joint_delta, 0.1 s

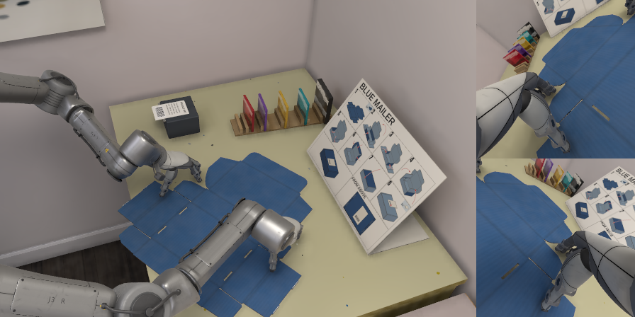R joints 50 18 -41 57 53 -54 -13, 780 -96 18, -3 -3 -100, 71 70 -4, 104, tips 9 -10 133, 25 112 135, 6 119 135, -11 113 131. L joints 33 44 -65 110 13 -83 92, 584 208 19, -4 -1 -100, -94 -34 4, 104, tips 9 10 133, 25 -112 135, 5 -116 136, -11 -113 131. Torso joints 797. Base. Camera 441 -733 1074, 23 67 -71, 95 -32 1

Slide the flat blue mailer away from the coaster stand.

R470519500565456468569500t500500500i500500500m500495501r500500500 L511515495500528552444500t500500500m501502501
